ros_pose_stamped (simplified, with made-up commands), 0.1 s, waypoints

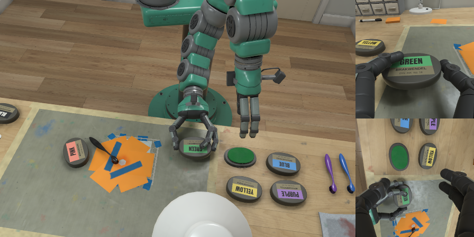R 777 -103 178, 30 5 -95, 94 -19 28, 80, tips 0 -49 145, 12 49 146, -12 48 146. L 741 -213 43, 94 -18 -28, -22 -97 -10, 72, tips 0 48 145, 12 -25 145, -12 -57 146. Camera 1202 -379 747, -62 15 -77, 19 98 5
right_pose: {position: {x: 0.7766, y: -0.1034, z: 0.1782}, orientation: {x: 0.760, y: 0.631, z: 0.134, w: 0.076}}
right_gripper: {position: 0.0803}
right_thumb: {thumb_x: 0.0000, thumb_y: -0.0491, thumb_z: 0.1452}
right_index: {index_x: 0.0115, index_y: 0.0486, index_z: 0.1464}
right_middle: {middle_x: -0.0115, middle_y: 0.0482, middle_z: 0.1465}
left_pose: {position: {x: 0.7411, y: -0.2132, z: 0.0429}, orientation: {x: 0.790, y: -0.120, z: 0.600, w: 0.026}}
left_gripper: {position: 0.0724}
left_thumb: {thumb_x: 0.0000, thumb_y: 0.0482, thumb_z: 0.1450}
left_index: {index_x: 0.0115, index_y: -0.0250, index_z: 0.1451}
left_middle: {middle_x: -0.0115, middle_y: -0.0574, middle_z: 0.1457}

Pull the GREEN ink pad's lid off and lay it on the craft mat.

right_pose: {position: {x: 0.7765, y: -0.1027, z: 0.1770}, orientation: {x: 0.760, y: 0.631, z: 0.133, w: 0.076}}
right_gripper: {position: 0.0805}
right_thumb: {thumb_x: 0.0000, thumb_y: -0.0502, thumb_z: 0.1451}
right_index: {index_x: 0.0115, index_y: 0.0491, index_z: 0.1464}
right_middle: {middle_x: -0.0115, middle_y: 0.0487, middle_z: 0.1464}
left_pose: {position: {x: 0.7347, y: -0.2377, z: 0.0328}, orientation: {x: 0.787, y: -0.119, z: 0.605, w: 0.026}}
left_gripper: {position: 0.0568}
left_thumb: {thumb_x: 0.0000, thumb_y: 0.0336, thumb_z: 0.1443}
left_index: {index_x: 0.0115, index_y: -0.0247, index_z: 0.1452}
left_middle: {middle_x: -0.0115, middle_y: -0.0305, middle_z: 0.1456}
